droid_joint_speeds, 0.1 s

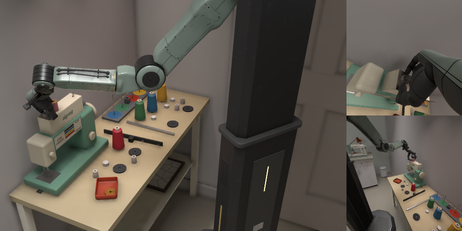R joints -69 35 63 -38 -84 42, 432 560 291, 11 -29 -95, 94 34 0, 20, tips 21 29 129, 23 83 130, 8 53 83, -13 51 73. Torso joints 841. Base. Camera -918 764 1102, 74 -41 -54, -48 -88 0

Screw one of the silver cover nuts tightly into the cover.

[0.08, -0.30, 0.51, 0.30, 0.38, -0.90, 0.84, 0.000, 0.000, 0.000, 0.000, 0.000, 0.000, 0.000, -0.004, 0.015, 0.000, 0.000, 0.000, 0.000, 0.000, 0.000, 0.00]
